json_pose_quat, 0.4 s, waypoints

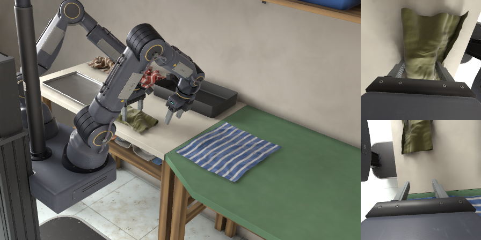R 413 -249 99, 0 34 -94, 100 0 0, 60. L 421 -21 18, 0 0 -100, -100 0 0, 80. Base. Camera -753 -1172 919, 70 53 -49, 63 -77 7
{"right": {"position": [0.413, -0.249, 0.099], "rotation": [0.121, -0.696, -0.696, -0.125], "gripper": 0.060}, "left": {"position": [0.421, -0.021, 0.018], "rotation": [0.001, 0.707, -0.707, 0.001], "gripper": 0.080}, "base": [0.000, 0.000, 0.000]}

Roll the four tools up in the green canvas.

{"left": {"position": [0.422, -0.020, 0.017], "rotation": [0.000, 0.707, -0.707, 0.000], "gripper": 0.077}}
